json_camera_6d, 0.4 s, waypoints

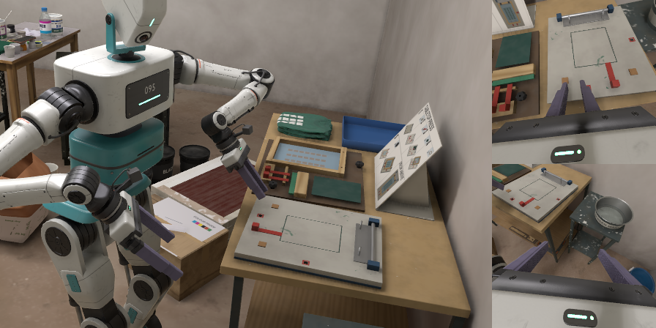R -165 199 1197, 62 61 50, 24 45 -86, 128. L 48 86 1665, 55 80 25, -21 42 -88, 31. Base. Camera 1719, 9 -89 -45
{"right": {"position": [-0.165, 0.199, 1.197], "rotation": [0.748, -0.649, -0.135, 0.239, 0.455, -0.858], "gripper": 0.128}, "left": {"position": [0.048, 0.086, 1.665], "rotation": [0.808, -0.437, -0.394, -0.205, 0.418, -0.885], "gripper": 0.031}, "base": [0.000, 0.000, 0.000]}

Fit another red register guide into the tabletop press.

{"right": {"position": [-0.165, 0.200, 1.197], "rotation": [0.749, -0.648, -0.135, 0.239, 0.455, -0.858], "gripper": 0.128}, "left": {"position": [0.118, 0.029, 1.797], "rotation": [0.813, -0.441, -0.379, -0.183, 0.426, -0.886], "gripper": 0.031}, "base": [0.000, 0.000, 0.000]}
